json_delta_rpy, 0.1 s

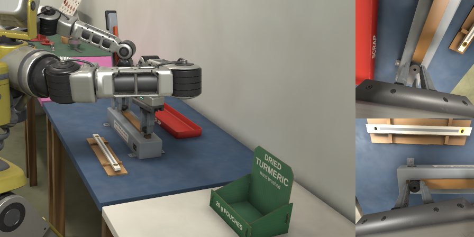R 387 -218 89, 0 0 -100, 27 96 0, 27. L 492 -20 88, 0 0 -100, -93 37 0, 27. Base. Camera -693 -1089 640, 77 54 -35, 59 -80 8

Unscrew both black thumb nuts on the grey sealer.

{"right": {"rotation": {"roll": 0.0, "pitch": 0.0, "yaw": 10.1}, "grip": 0.22}, "left": {"rotation": {"roll": 0.0, "pitch": 0.0, "yaw": 10.0}, "grip": 0.22}}
